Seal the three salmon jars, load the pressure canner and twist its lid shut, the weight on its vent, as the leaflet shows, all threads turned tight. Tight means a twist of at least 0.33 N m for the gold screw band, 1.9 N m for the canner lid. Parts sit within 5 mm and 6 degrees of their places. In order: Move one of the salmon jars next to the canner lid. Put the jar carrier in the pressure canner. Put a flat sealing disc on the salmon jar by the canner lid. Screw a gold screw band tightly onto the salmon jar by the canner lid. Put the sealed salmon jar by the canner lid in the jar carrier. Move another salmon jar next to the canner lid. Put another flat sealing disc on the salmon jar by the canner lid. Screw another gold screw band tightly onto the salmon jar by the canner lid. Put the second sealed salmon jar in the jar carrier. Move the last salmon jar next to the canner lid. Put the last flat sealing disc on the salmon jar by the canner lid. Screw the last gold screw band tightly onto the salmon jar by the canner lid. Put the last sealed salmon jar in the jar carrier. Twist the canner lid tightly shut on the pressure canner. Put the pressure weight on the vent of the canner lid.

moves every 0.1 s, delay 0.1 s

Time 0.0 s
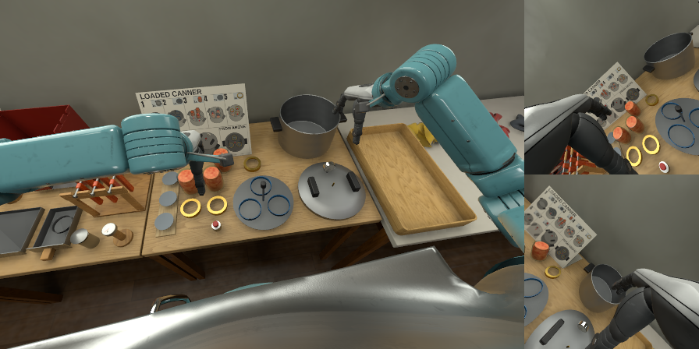C555 R554598362500600500479500598096t515488623i521606624m504606625e605580289 L462601326500600500521500402096t515512623i521394624m504394625e396557284

hold
B502496502
B506485508
B512471516
B517459522
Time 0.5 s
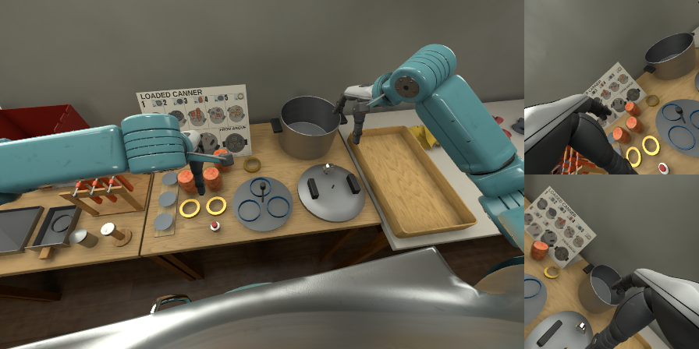C555 R555598362501600500479500598096t515488623i521606624m504606625e606580289 L463601327500600500521500402096t515512623i521394624m504394625e396557285

B521452526
B522449528
B521452526
B517460522
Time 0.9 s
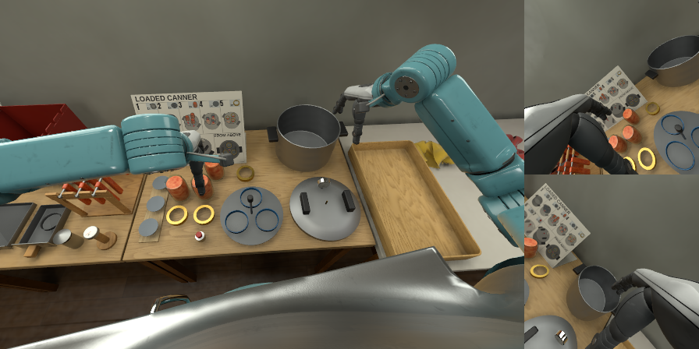C555 R554598361500600500479500598096t515488623i521606624m504606625e603580287 L462601326500600500521500402096t515512623i521394624m504394625e394557284

B512471516
B507485509
hold
hold
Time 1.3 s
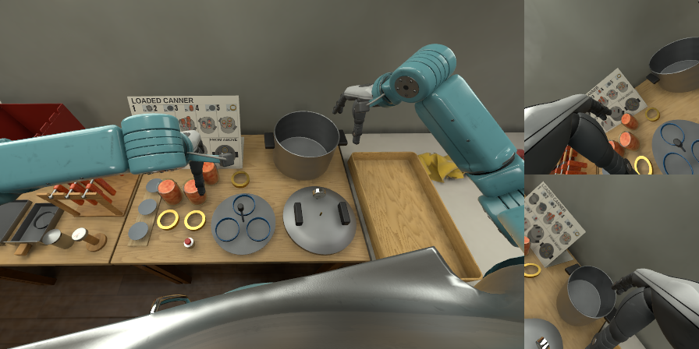C556 R554599361500600500479500598096t515488623i521606624m504606625e604580289 L462601326500600500521500402096t515512623i521394624m504394625e395557284

hold
hold
hold
hold
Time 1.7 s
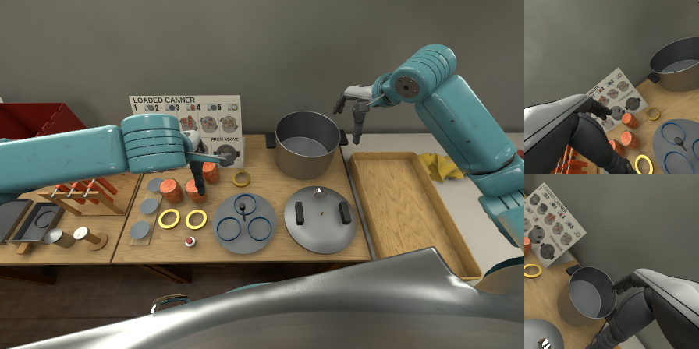C555 R554598361500600500479500598096t515488623i521606624m504606625e605580290 L462601326500600500521500402096t515512623i521394624m504394625e396557284

hold
hold
hold
hold
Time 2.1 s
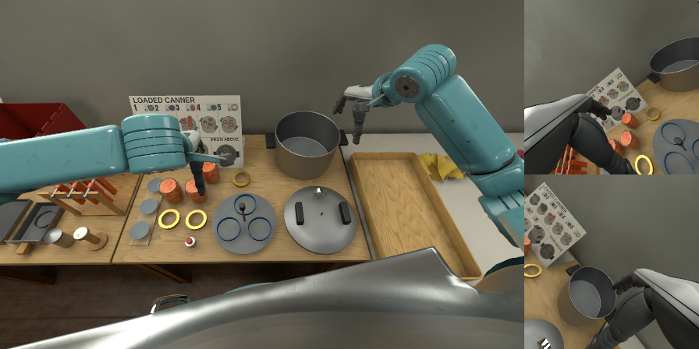C555 R554598362500600500479500598096t515488623i521606624m504606625e605580290 L462601326500600500521500402096t515512623i521394624m504394625e396557284

hold
Li501500500m501500500
Li502500500
Lm502500500
Li502500500
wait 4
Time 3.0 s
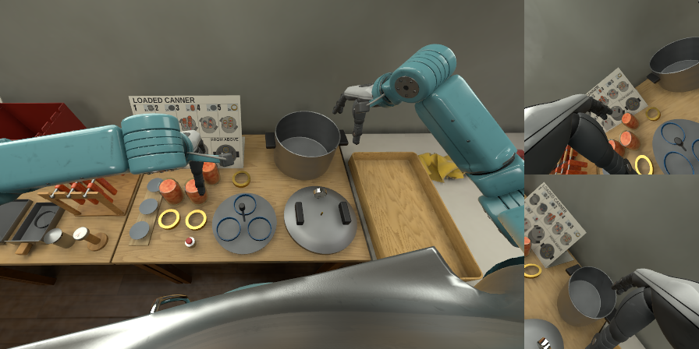C555 R554598362500600500479500598096t515488623i522605624m505606625e605580289 L462601326500600500521500402096t515512623i524395624m506394625e396557284

hold
Ri501500500m501500500
Ri502500500m502500500
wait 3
Ri501500500
hold
R498500499t500502501i500494501m500497500 L499500501t500498501i500506501m500503500
R488498495t500508501i500489501m500492500 L495500505t500496501i500508501m500505500
R475496489t500512501i500486501m500488500 L490499511500499500500t500495501m500505500
R462495484t500513501i500488500m500488500 L484498518t500494501i500502500m500505500
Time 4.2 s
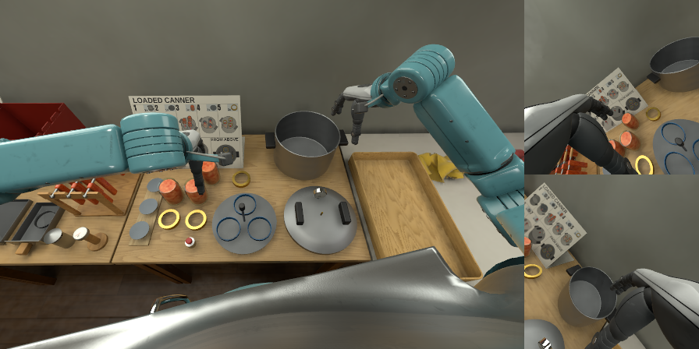C555 R552598361500600500479500598096t515490624i523599625m506603625e604580290 L462601327500600500521500402096t515511623i524400625m506396625e395557284

R454494481500501500500i500489500m501488500 L480498522500499500500t500496501i500501500m500502500
R450493479t500505499i500489500m501488500 L477499525500498500500t500488503i500506501m500505501
R450493478t500503498i500489500m500488500 L476498527t500498500i500499500m500502500
R450493478t500507499i500496500m500489500 L475498527t500495501i500503500m500505500
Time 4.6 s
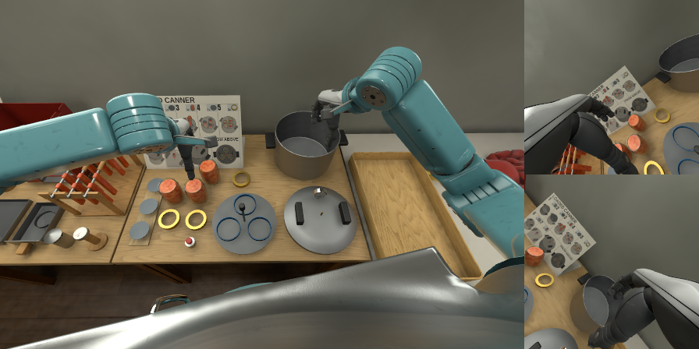C555 R534596353500600500480500598068t515504625i524584626m507588625e593585297 L454600336500600500523500403086t515504625i524404626m506401625e392555282

R450493478t500510500i500496500m500495500 L476498527501499500500t500507498i500497499m500500499e494493497
R450493479500501500500t500511500m500496500 L476498526501498500500t500502500i499500500m500501500
R450493479t500506500i500494499m500496499e455498516 L478498524500498500500t500503499i500497500m500498500
R449493478t499500500i500499500m500498500e466480524 L481498521
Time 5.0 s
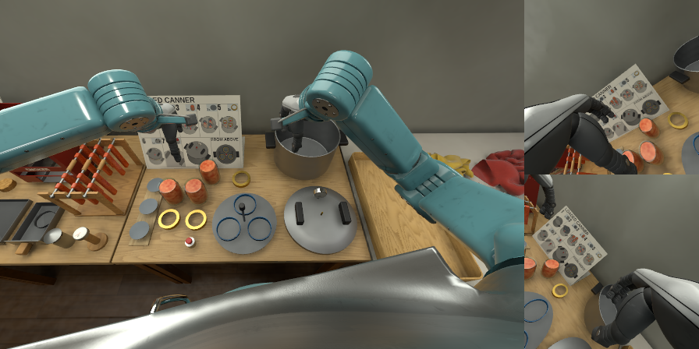C555 R513592344500600500481500598051t515513625i524578626m507578625e575587304 L443599348500600500525500403085t515504625i524404625m506404625e390552280

R451493479t500500499i500499500e474465531 L485498517500499500500
R455494480t501512498i500496499m500495499e475462529 L489499512501499500500
R459495482499501501500t500502500i500501500m500501500e472467521 L493500508
R469496486t500501500m500501500e475477512 L496500504
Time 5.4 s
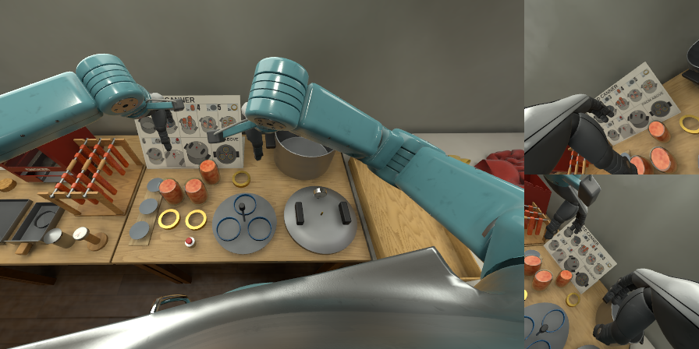C555 R492590335501600501481499598044t515517624i524575625m507575625e561575315 L437598355500600500526500404086t516504625i524402626m506403625e390551280

R479497491e483485507
R490498495i500501500
R497499499
hold
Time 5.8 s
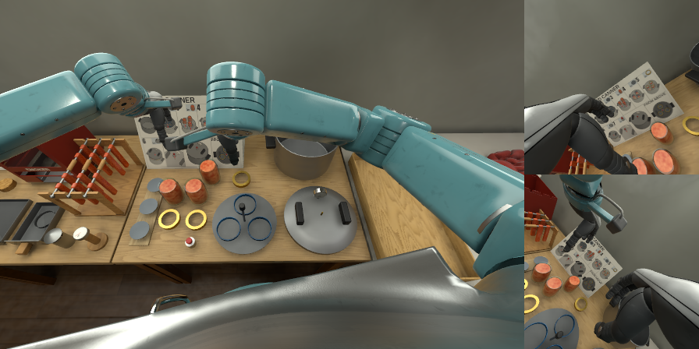C555 R482588330500600500482500598044t515518624i524576625m507576625e553568319 L436598356500600500526500404087t516504625i524402626m506403625e390551281

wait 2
R500501500 L500501500
R500505500e500504501 L500505500e501511500
R500510500e500509501 L500510501e502522500
R500515500e500514502 L500515501e503528500
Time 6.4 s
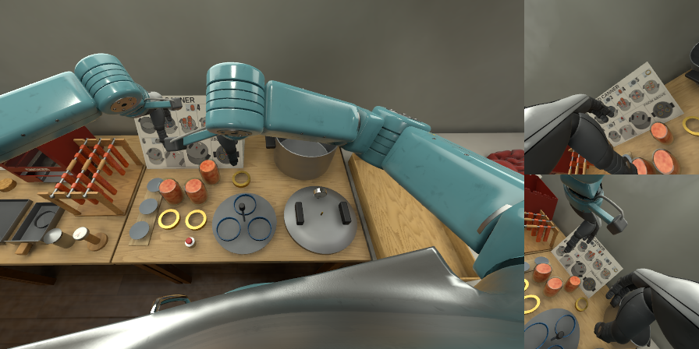C555 R482589330500600500482500598044t515518624i524576625m507576625e553568319 L436599356500600500526500404087t516504625i524402626m506403625e390552280

R500519501e500517503 L500519500e502531500
R500524500e500520503 L500524500e502535500
R500527500e501522503 L500527500e503536500
R500526500e501521503 L500526500e502534500
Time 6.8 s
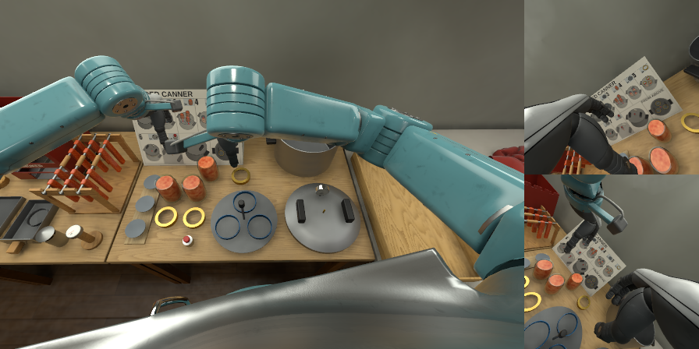C555 R482589329500600500482500598044t515518624i524576625m507576625e554568319 L436599355500600500526500404087t516504625i524402626m506403625e391558279

R500522501e500519504 L500523500e501530501
R500522500e500519504 L500522500500500500500e501529501
R500521500e500518504 L500522500e501528501
R500519500e499517505 L500520500e501526502
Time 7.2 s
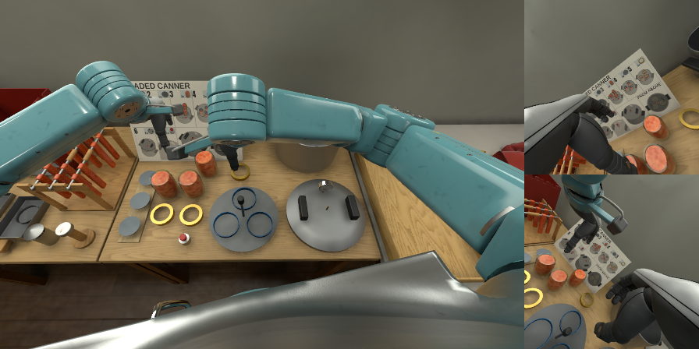C555 R483590328500600500482500598044t515518624i524576625m507576625e554567319 L436601354500600500526500404087t516504625i524402626m506403625e392562278

R500520500e499517505 L500520500e501527502
R500522500e500518505 L500522500e501528502
R500521500e499517505 L500521500e501527502
R500521500e500517506 L500521500e501527502
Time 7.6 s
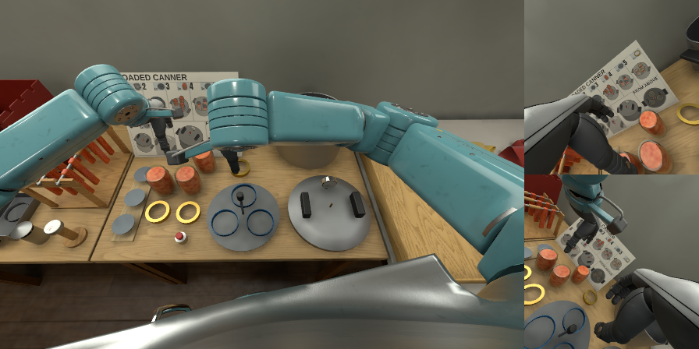C555 R483590326500600500482500598044t515518624i524576625m507576625e555566319 L437601352500600500526500404087t516504625i524402626m506403625e392565276

R500520501e499517506 L500521500e501527502
R500521500e499517506 L500521500e501527502
R500521500e499516506 L500521500e501527502
R500520500e499516507 L500520500e501526503
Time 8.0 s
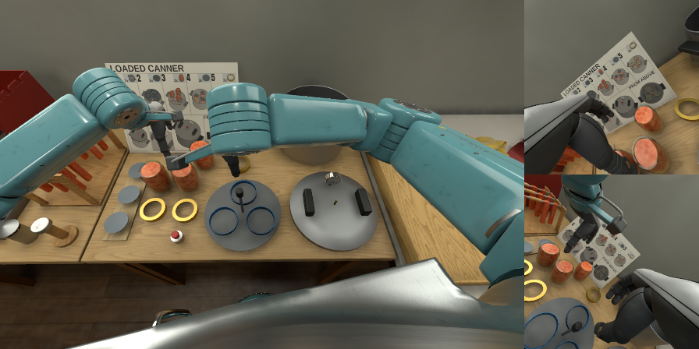C555 R484590324500600500482500598044t515518624i524576625m507576625e555564319 L437601350500600500526500404087t516504625i524402626m506403625e393568275

R500521500e499516507 L500521500e501528503
R500522500e499516507 L500522500e501529503
R500521500e499516507 L500521500e501529503
R500520500e498516508 L500520500e502529503
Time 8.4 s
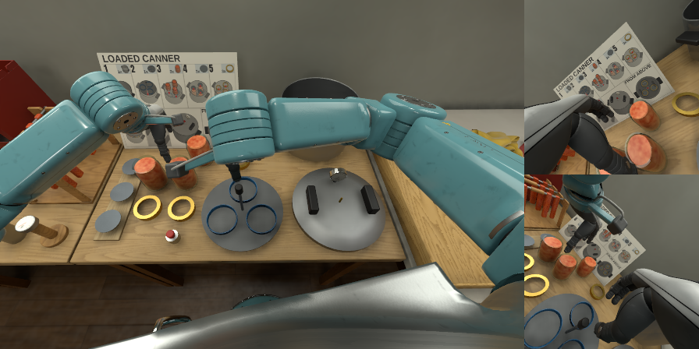C555 R484590321500600500482500598044t515518624i524576625m507576625e555562319 L438601347500600500526500404087t516504625i524402626m506403625e394571273

R500521500e498516508 L500521500e502530503
R500520500e498515508 L500520500e502530503
R500516500e497513508 L500516500e503529504
R500511500e497510507 L500511500e503524504
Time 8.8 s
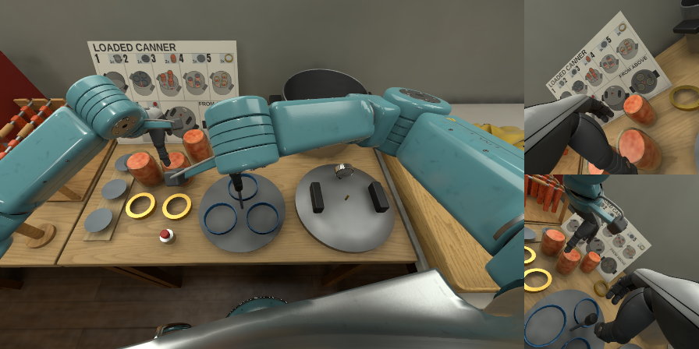C555 R485590318500600500482500598044t515518624i524576625m507576625e555559320 L438600344500600500526500404087t516504625i524402626m506403625e395574271

R500506499e498505504 Le504517502
hold
hold
hold
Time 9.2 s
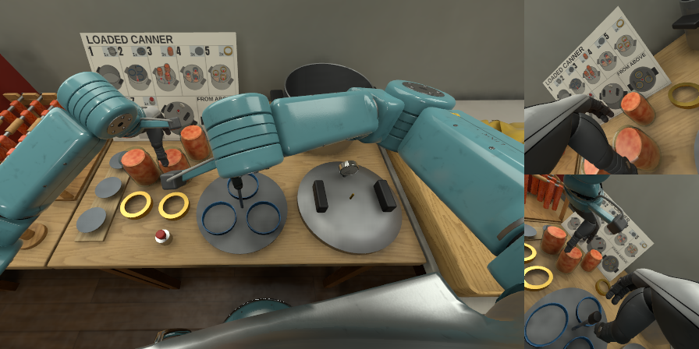C555 R485588316500600500482500598044t515518624i524576625m507576625e555557320 L439598342500600500526500404087t516504625i524402626m506403625e397576270

hold
hold
R500511500e503499501 L500511499
R500521500500500499500e504497501 L500520499
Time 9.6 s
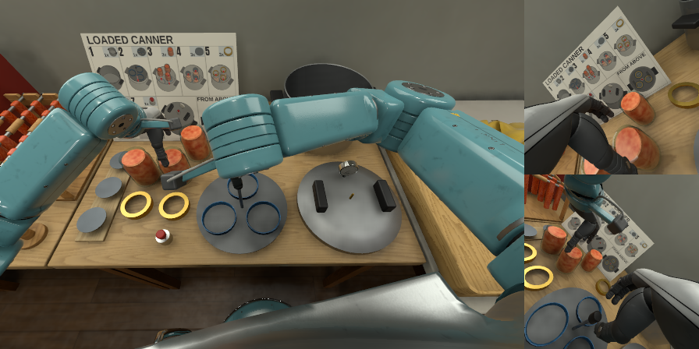C555 R485588316500600500482500598044t515518624i524576625m507576625e555557320 L439598342500600500526500404087t516504625i524402626m506403625e397577270

R500523500e504495502 L500521500
R500520500e504493502 L500517500
R500516500e503494502 L499514500
R500511500e502495501 L499510500
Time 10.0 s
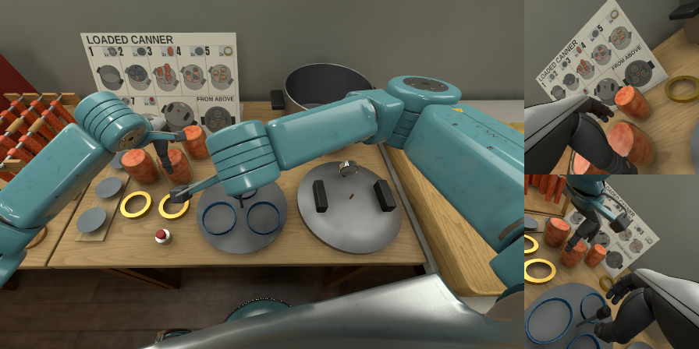C555 R485596316501600500482500598044t515518624i524576625m507576625e556555320 L439606341500600500526500404087t516504625i524402626m506403625e397580267

hold
hold
hold
Rt500504500i500495500m500495500 Lt500496500i500505500m500506500
Lt500490500i500510500m500511500
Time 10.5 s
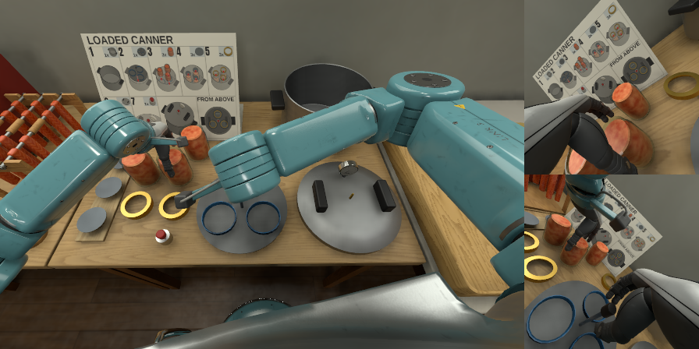C555 R485599316500600500482500598044t515518624i524576625m507576625e556554321 L439608342500600500526500404087t516504625i524402626m506403625e397581266

Lt500490500i500511500m500512500
Rt500503500i500496500m500495500 Lt499490500i500511500m500511500
Rt500503500i500496500 Lt499492500i500504500m500505500
Ri500496500m500495500 L500501500t500502500i500504500m501500500
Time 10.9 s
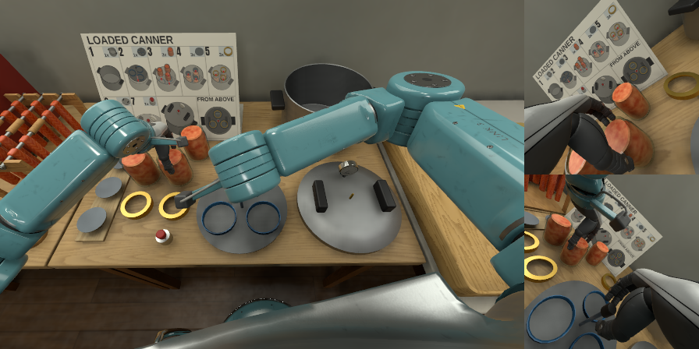C555 R485599316500600500482500598035t515521624i524571625m507571625e557554321 L439608342500600500526500404064t516494625i524414626m506415625e397581266

Rt500503500i500496500m500495500 Lt500496500i500502500m500503500
Rt500503500i500496500m500495500 Lt501489500i500505500m500506499
Ri500496500m500495500 Lt501481498i499508499m500510498
Rt500503500i500495500m500495500
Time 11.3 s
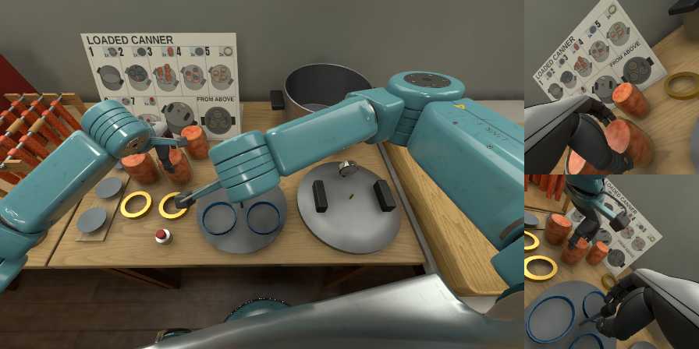C555 R485599316501600500482500598026t515525624i524566625m507565625e557554321 L439608342500600500526500404062t515493625i524415626m506416625e397581266

Rt500503500i500495500m500495500 Lt501482498i499510499m500510498
Rt500503500i500495500m500495500
Rt500503500i500495500m499500500
Rt499504501i500495500m500501500
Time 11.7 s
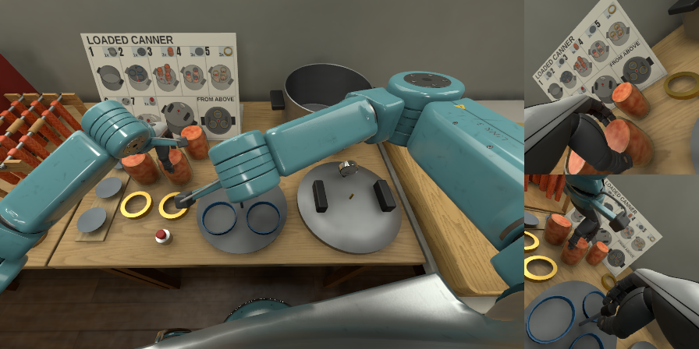C555 R485599316501600500482500598017t516528624i524560625m507560626e557554321 L439608342500600500526500404060t515492624i524416625m506417625e397581266

Rt499499500i500497500
Rt500505499i499497499m500496499
Rt501511496i499495497m500492497
Rt502516495i498493497m499491496
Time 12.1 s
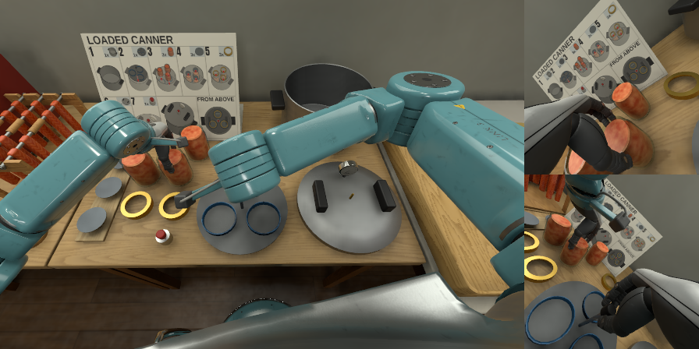C555 R485599316500600500482500598016t515528624i524558626m506560625e556554321 L439608342500600500526500404060t515492624i524416625m506417625e397581266

Rt502513497i499495498m500494498
Ri499494498
Rm500494498
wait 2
R502488503e503482504
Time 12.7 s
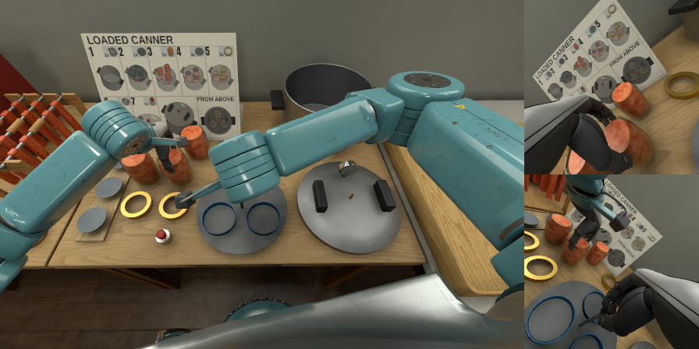C555 R485599316501600500482500598012t516530624i524557625m507558625e557554321 L439608342500600500526500404060t515492624i524416625m506417625e397581266

R506476508e507463506
R512464515t501513496m499493497e517456505
R517458522t501515495i498493497m499492496e528463502 L501499500
R520456526500499500500t501517494i498492497m499491496e532472498 L503494499
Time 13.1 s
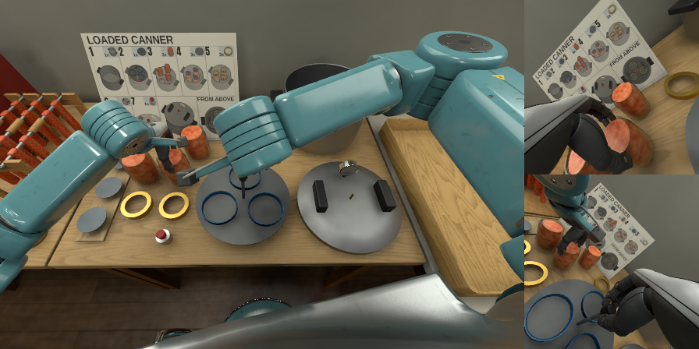C555 R489589320500600500482500598012t516530624i524557625m506558625e560542322 L439608342500600500526500404060t515492624i524416625m506417625e397581266

R521457527i498491497e533477496 L507488498
R522457527e530478494 L516485495
R522458528e528481493 L526486491
R522458528500499500500e525483492 L533490488
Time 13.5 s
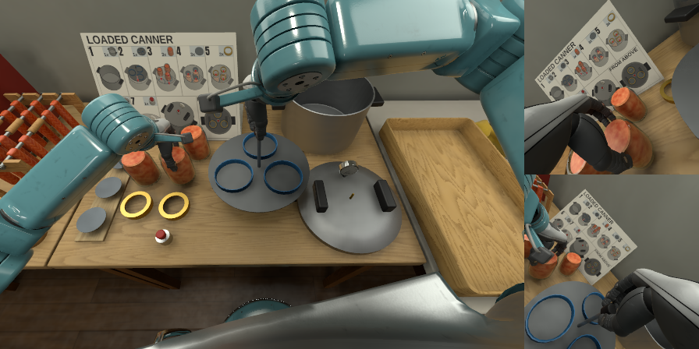C555 R498570332500600500481500598012t516531624i524557625m506557625e573531320 L444604340500600500526500404060t515492624i524416625m506417625e398580268

R522458528e522482491 L535493488
R523459529 L535496487
R524463530 L535497487
R528476534500499500500 L536500487
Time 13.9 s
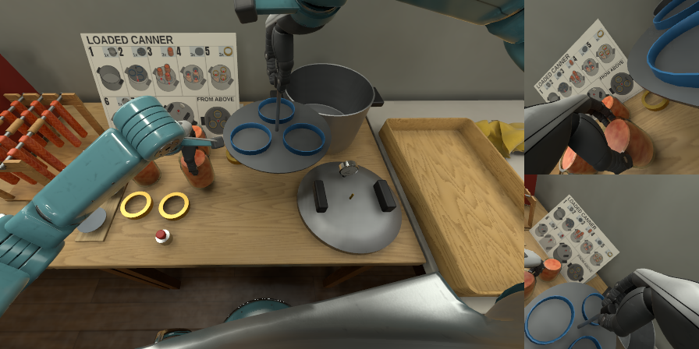C555 R508554344500600500480500598012t516531624i524557625m506557625e583524317 L458602335500600500526500404060t515492624i524416625m506417625e406582273

R531487539 L535499488
R533496542 L535499488e524501511
R533501542 L535500487e520494514
R533503542501499500500 L535500487e518487516
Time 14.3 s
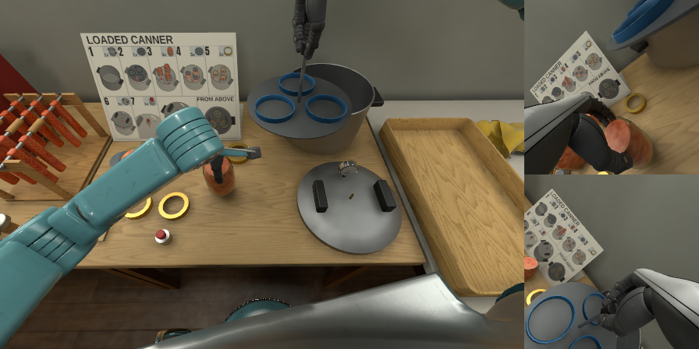C555 R521549361500600499479501598012t516531624i524557625m506557625e590524314 L473602329500600500526500404060t515492624i524416625m506417625e417583277

R533503542 L534501488e517485516
R533503541 L530503489e516487514
R533504541 L523505492e513490510
R531503539 L513508495e506493505
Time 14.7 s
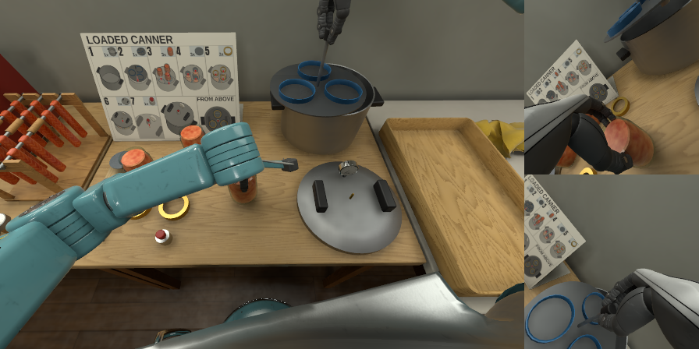C555 R535551379500600499478501598012t516531624i524557625m506557625e594527312 L487604324500600500526500404060t515492624i524416625m506417625e425578284

R527502534501499500500 L504510498t502482499i499509500e499497502
R520501526 L500509499e497500500
R513500518 L499506500e498501499
R506499508 L500503500
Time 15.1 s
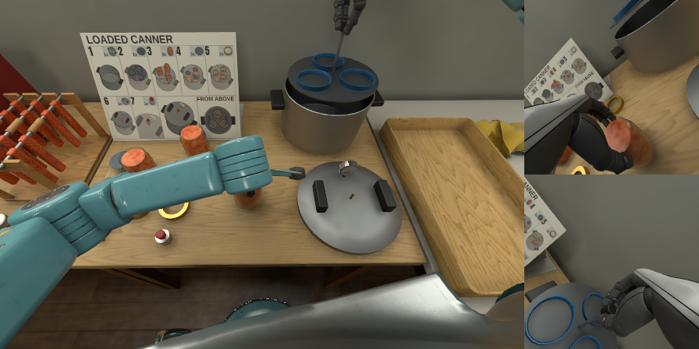C556 R546552392500600500477500597012t516531624i524557625m506557625e592528313 L489608323500600500526500404060t516492625i524416626m506417625e426576285

hold
hold
R500499500
L500499500
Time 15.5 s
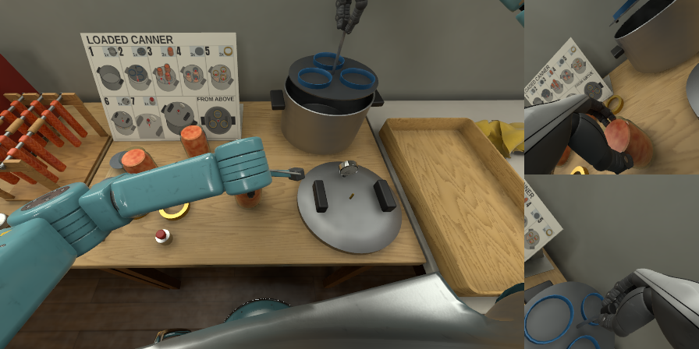C555 R547552393500600500477500597012t516531624i524557625m506557625e592528314 L489608324500600500526500404060t516492625i524416626m506417625e425577285

hold
hold
Rt500516495
L500499500
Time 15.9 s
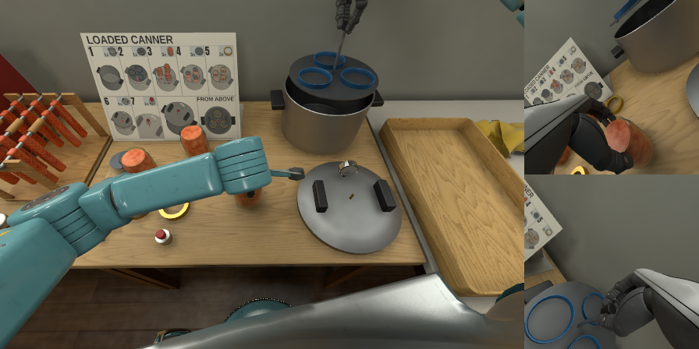C555 R547552394500600500477500597012t516531624i524557625m506557625e592528314 L489608324500600500526500404060t516492625i524416626m506417625e425577285

hold
hold
Lt500481498
Lt500482499m500509499
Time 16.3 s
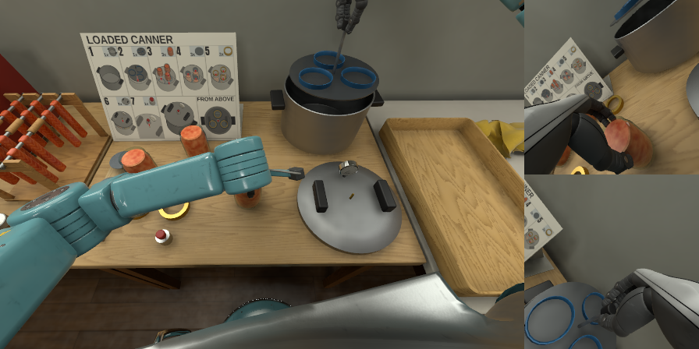C555 R547552393500600500477500597012t515531624i524557625m506557625e592528314 L489608324500600500526500404060t516492625i524416626m506417625e425577285

R500502499501499500500 L500500500t500492500i500504500m500504500
R500508499502497500500 Lt501500500i500499500m500501500
R500516499503497500500 Lt501501500m500499500
R499522499502497500500 Lt501501500i500498500m500498500
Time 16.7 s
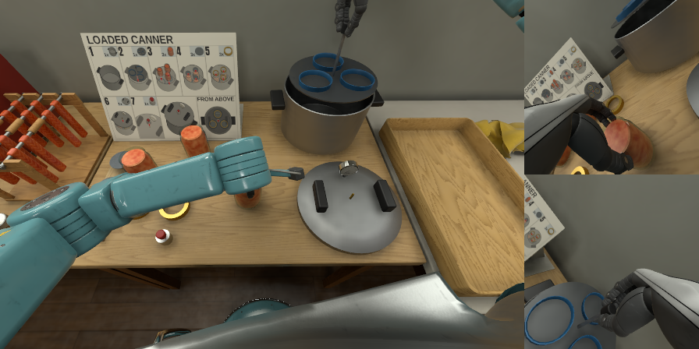C555 R547555393500600502475498597012t515531624i524557625m506557625e593529313 L489608324500600500526500404063t516494625i524416626m506416625e425577285

R500526500501498500500 L500495499t500501500i500498500m500497500e500495503
R500529500 L500487499t500502500i500496500m500496500e499486508
R500530500 L489485498500496500500t500509500i500491500m500490500e490480509
R500529500 L472488495500490500500i500491500m500491500e478479505
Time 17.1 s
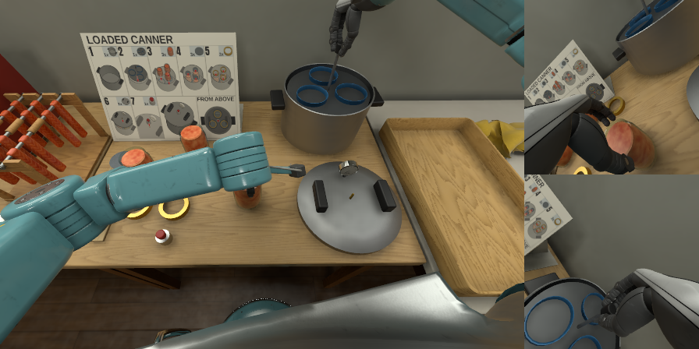C555 R546566393500600504472496596012t515531624i524557625m506557625e596535312 L488605324500600500527500404068t516496625i524412626m506413625e425574286

R500528499 L458494492500486500500t499505500m500493500e467478500
R499529499 L451500491500484500500e462476497
R500529500 L449503490499483500500e461475494
R500529500 L448504490499482500500e462473491
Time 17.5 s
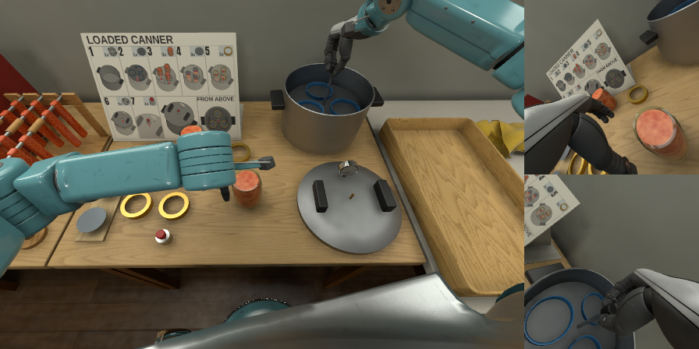C555 R546579393500600504472496596012t515531624i524557625m506557625e597540311 L470603320500600501546500411083t515503625i524405626m506404625e412564287

R500527500 L448504490499482501500e464471488
R500526499 L449504490500483501500e466470486
R500521499 L449504491500483500500e468470484
R500516500 L449504491499482500500e470470482
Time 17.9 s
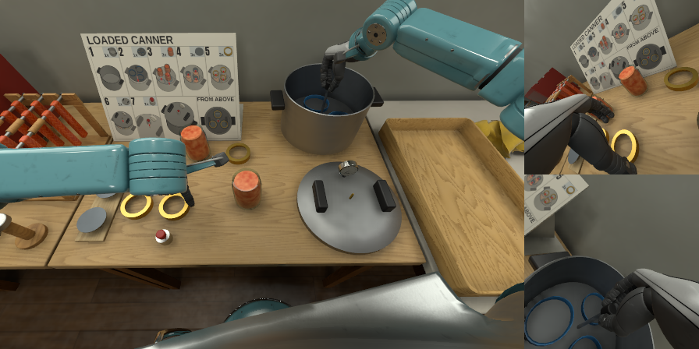C555 R546592393500600504472497596012t515531624i524557625m506557625e597545310 L448605316500600501567500426083t515503625i524405626m506404625e396553282

R500510500 L448504490499482500500e472473479
R500507500 L448504490500482500500e473484475
R500506500 L449504490500483500500e474494471
R500506500 L449504491499483501500e476499470
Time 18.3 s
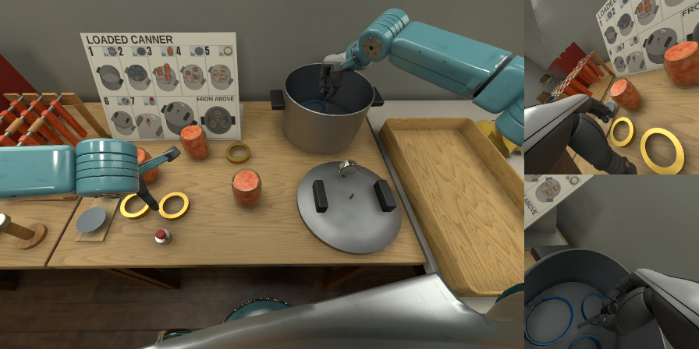C555 R547596393500600504473496596012t515531624i524557625m506557625e597547310 L426606312501600500585500447083t515502625i524405626m506404625e384542272

R500504499 L449505490500483501500e478500469
L449506490500483501500e480500469
L452507491500484500500e484500471
L457509492500485500500
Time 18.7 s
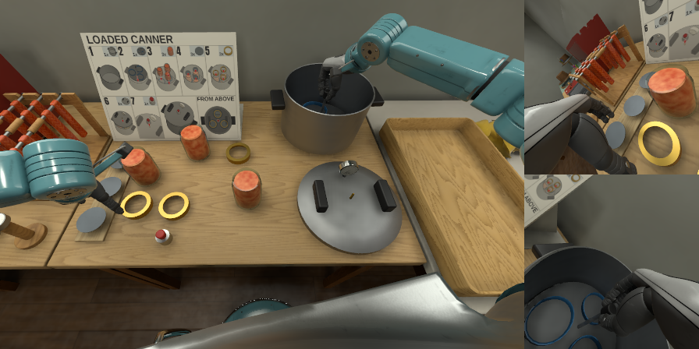C555 R546597393500600504473496596012t515531624i524557625m506557625e597548310 L405609308500600500595500469083t515502625i524405626m506404625e374542259

L468511494500489501500
L481513497500494501500
L491511499500497500500
hold
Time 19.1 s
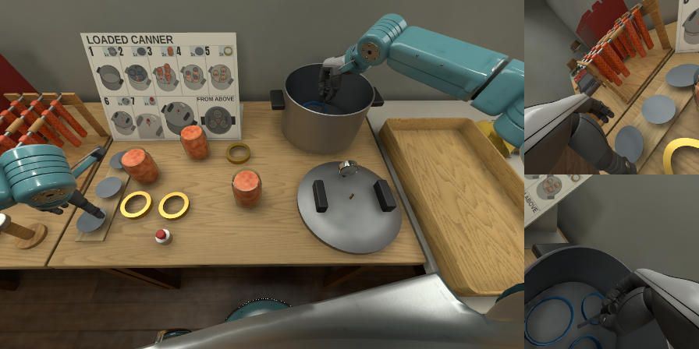C555 R547598393500600504473496596012t515531624i524557625m506557625e597548310 L393614306500600500599500483083t515502625i524405626m506404625e370543251

hold
L501501499
R500501500t500508498i499496498m500496498 L501509499
Rt500499500i500501500m500501500 L501518499
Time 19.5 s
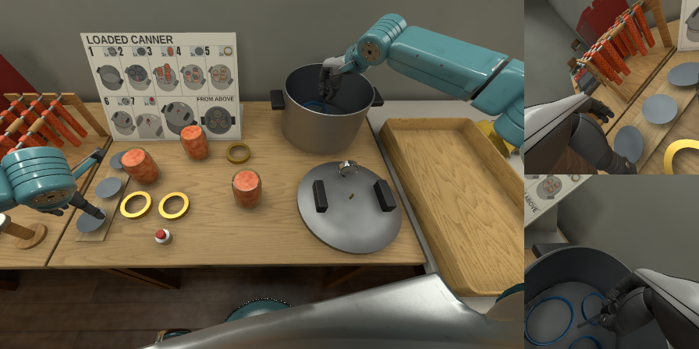C555 R547598393500600504473496596012t515531624i524557625m506557625e597548310 L393615306500600500599500483083t515502625i524405626m506404625e370544251

L501519499
Rt500498500i500502500m500502500 L501515500
Rt500498500i500502500m500502500 L500511500
Rt500497500i500503500m500503500 L500509500
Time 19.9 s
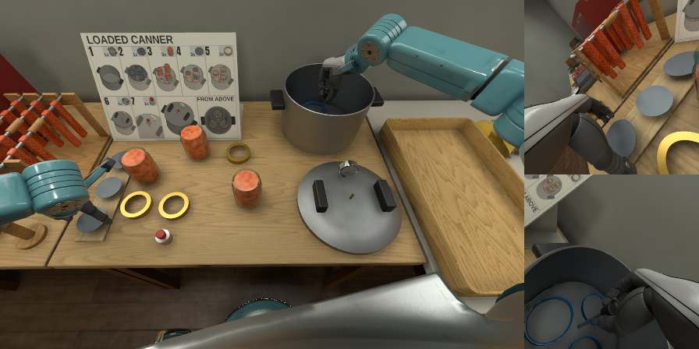C555 R547598393500600504473496596016t515528624i524559625m506559625e597548310 L393622306500600500599500483083t515502625i524405626m506404625e371547252

Rt500492500i500511500m500512500
Rt500487500i500516500m500516500
Rt500490500m501513500 L500500500
Rt500496500
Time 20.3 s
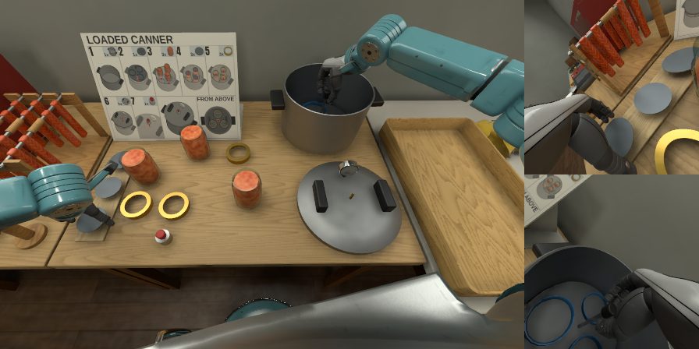C555 R547598393500600504473496596038t515519624i524572625m506572626e597548310 L393624305500600500599500483083t515502625i524405626m506404625e371548253

hold
hold
Lt500496500i500505500m500505500
Lt500490500i500510500m500511500
Lt500490500i500511500m500512500
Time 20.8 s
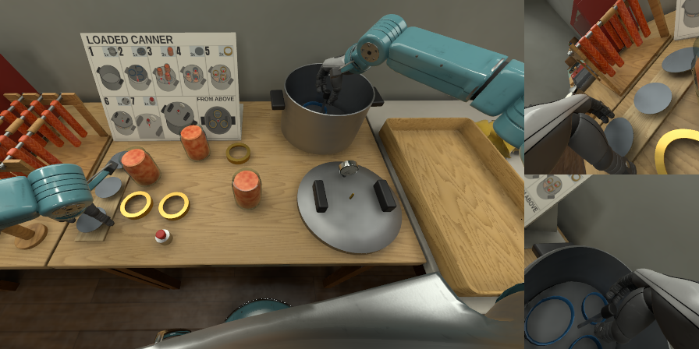C555 R546598393500600504473496596044t515517624i524576625m506576626e597548310 L393624305500600500599500483079t515500625i524407626m506407625e371548252

Lt500491500i500504500m500505500
Lt500497500i500503500m500503500
Lt500501500i500501500
Lt500500499
Lt500498500m500502500
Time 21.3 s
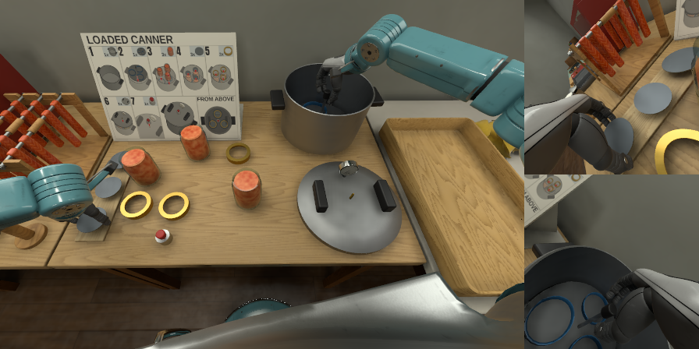C555 R547598393500600504473496596044t515517624i524576625m506576626e597548310 L393624305500600500599500483064t515493625i524415626m506415625e371548252

Li500501500
Lt500496501i500502500m500503500
Lt500497500
hold
